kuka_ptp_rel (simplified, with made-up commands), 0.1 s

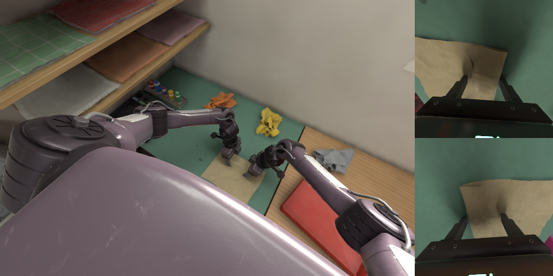R joints 51 4 -88 45 -53 -12 32, 468 34 16, -4 25 -97, -100 0 4, 78. L joints 40 27 -66 60 -60 -19 14, 468 130 17, -4 -26 -97, 100 0 -4, 74. Torso joints 914. Base. Head 35 59. Camera 112 40 809, 41 29 -86, 57 -82 0

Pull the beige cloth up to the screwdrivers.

R: PTP_REL {A1 0.01, A2 0.05, A3 0.03, A4 0.18, A5 -0.09, A6 -0.10, A7 0.13}
R: GRIP(74.8)
L: PTP_REL {A1 0.02, A2 0.01, A3 0.01, A4 -0.07, A5 -0.02, A6 0.06, A7 -0.04}
L: GRIP(72.7)
